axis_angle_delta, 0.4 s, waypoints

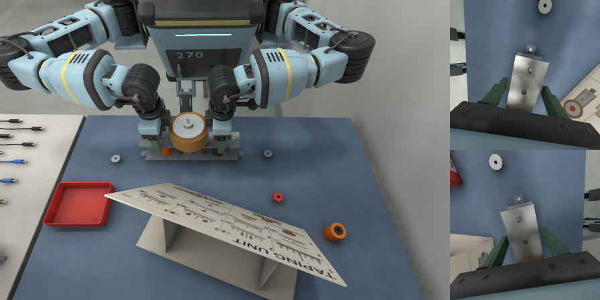R 425 -149 88, 0 -1 -100, -100 7 0, 70. L 438 36 89, 0 0 -100, 100 -7 0, 70. Base. Camera 837 -9 652, -53 8 -84, 9 100 4

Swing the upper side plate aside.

right position: -0.1 0.0 0.0; gripper: 3.0
left rotation: -0.69 -0.37 0.62 0.2; gripper: 3.0
base: 0.0 -0.1 0.0
